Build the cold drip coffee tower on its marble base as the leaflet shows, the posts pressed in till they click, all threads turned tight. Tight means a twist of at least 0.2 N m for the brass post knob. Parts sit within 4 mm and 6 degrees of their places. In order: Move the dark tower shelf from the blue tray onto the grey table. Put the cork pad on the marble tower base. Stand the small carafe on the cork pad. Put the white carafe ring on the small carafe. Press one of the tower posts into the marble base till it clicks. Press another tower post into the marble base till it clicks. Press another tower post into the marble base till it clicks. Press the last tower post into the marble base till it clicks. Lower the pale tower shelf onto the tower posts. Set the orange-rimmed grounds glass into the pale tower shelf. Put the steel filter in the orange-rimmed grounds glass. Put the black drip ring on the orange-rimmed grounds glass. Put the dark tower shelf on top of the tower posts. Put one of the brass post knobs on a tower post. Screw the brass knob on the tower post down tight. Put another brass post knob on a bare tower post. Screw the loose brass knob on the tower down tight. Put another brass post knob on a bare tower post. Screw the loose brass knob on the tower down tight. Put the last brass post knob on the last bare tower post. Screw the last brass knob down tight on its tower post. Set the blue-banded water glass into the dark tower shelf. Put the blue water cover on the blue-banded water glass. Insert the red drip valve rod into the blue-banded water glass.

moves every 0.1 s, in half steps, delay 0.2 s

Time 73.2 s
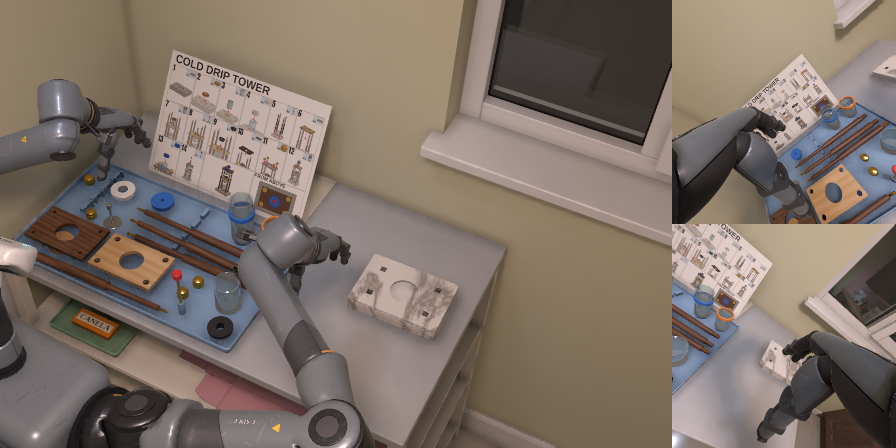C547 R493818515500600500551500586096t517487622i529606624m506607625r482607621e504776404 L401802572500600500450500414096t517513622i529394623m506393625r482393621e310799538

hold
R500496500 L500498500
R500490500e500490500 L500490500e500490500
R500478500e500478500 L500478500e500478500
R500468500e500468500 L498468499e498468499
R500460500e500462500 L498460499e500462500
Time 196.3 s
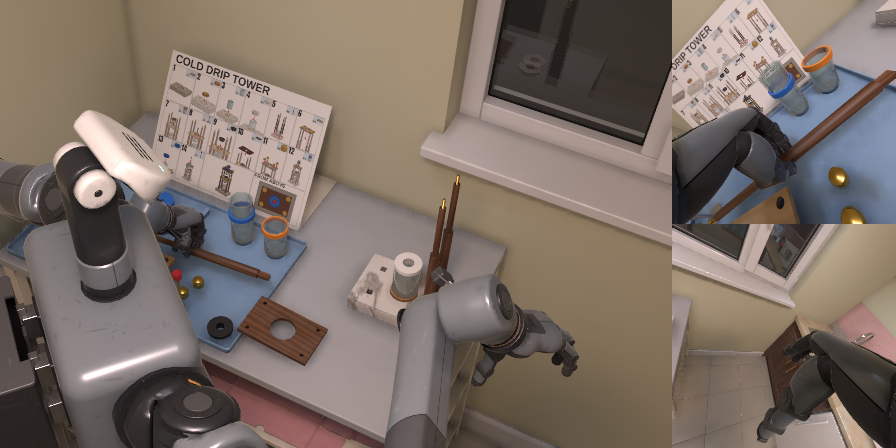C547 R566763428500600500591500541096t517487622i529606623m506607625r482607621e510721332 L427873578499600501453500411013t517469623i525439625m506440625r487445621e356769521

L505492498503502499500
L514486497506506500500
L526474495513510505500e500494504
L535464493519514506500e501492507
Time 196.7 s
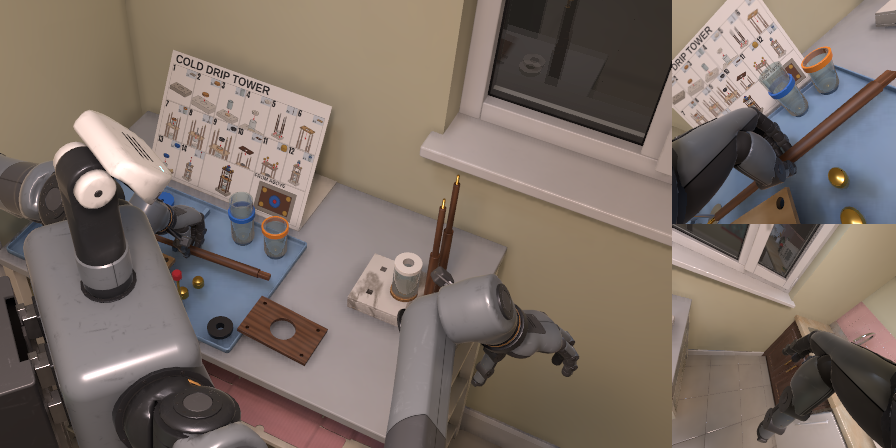C547 R566763428500600500591500541096t517487622i529606623m506607625r482607621e510721332 L428871578499600503452502412013t517469623i525439625m506440625r487445621e356769520

L544456492523516507500e502496505
L551450491527520509500e504500506
L556446490529522508500e507500509
L556446490529522508500
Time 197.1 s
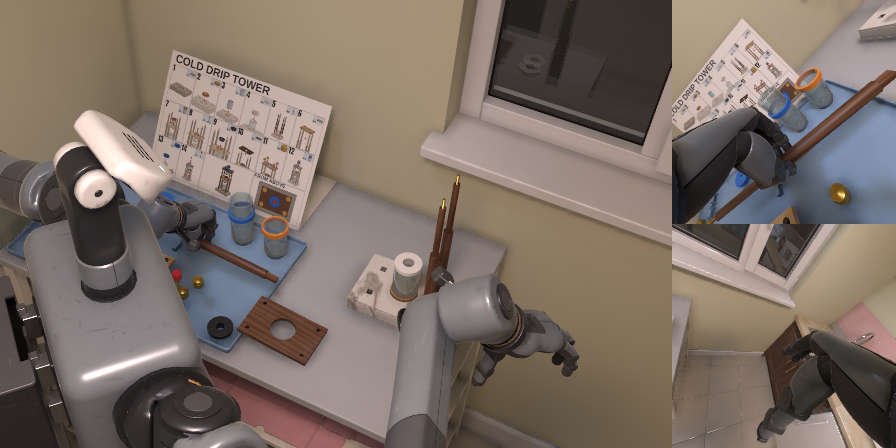C547 R566763428500600500591500541096t517487622i529606623m506607625r482607621e510721332 L438862577495598520441513421013t517469623i525439625m506440625r487445621e356768522

L556446490529520509500
L556450490527520509500
L558452489527522507500
L560454490529522508500e524502525
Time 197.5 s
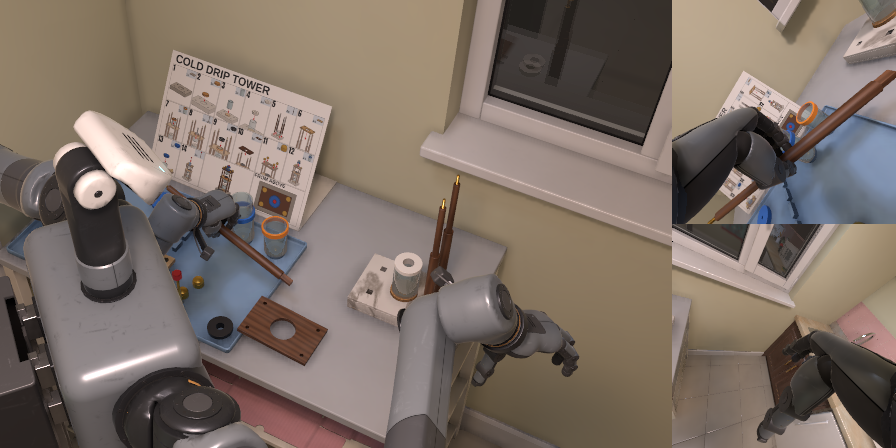C547 R566763428500600500591500541096t517487622i529606623m506607625r482607621e510721332 L449852575493592540429524433013t517469623i525439625m506440625r487445621e359768525

L562458491529520509500
L564458492527520509500
L564460492527522509500
L565460490529522508500
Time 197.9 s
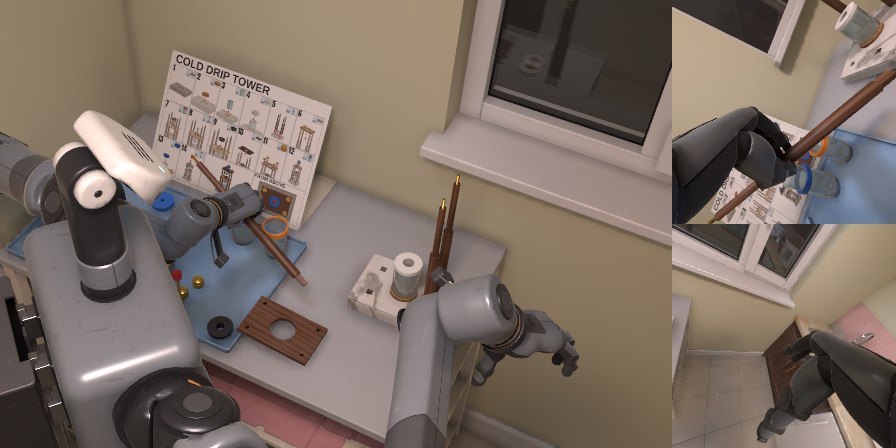C547 R566763428500600500591500541096t517487622i529606623m506607625r482607621e510721332 L464840574496579561417532454013t517469623i525439625m506440625r487445621e365769530

L563460489529522508500
L562462491527522509500
L563462493527522509500
L564460492529522508500e536504523
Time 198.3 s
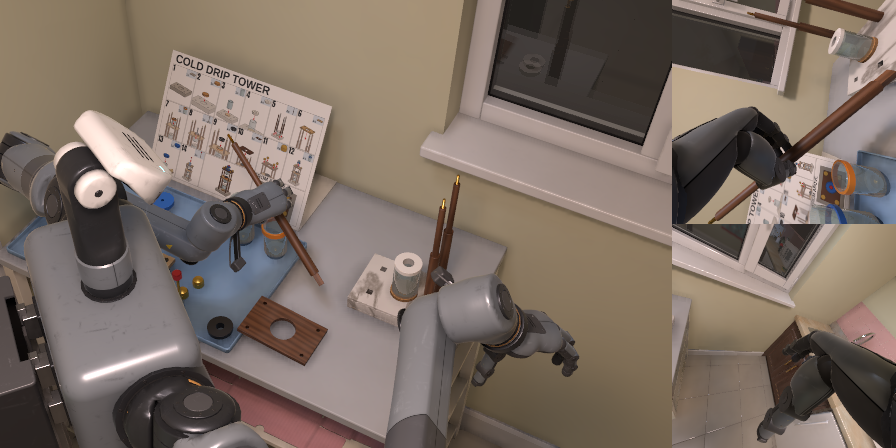C547 R566763428500600500591500541096t517487622i529606623m506607625r482607621e510721332 L477832572502565576410534474013t517469623i525439625m506440625r487445621e372773535

L564460492529522508500t503463482i498524489m500515493r500505498
L563462493529522509500
L563464493527522509500
L562468491527522507500
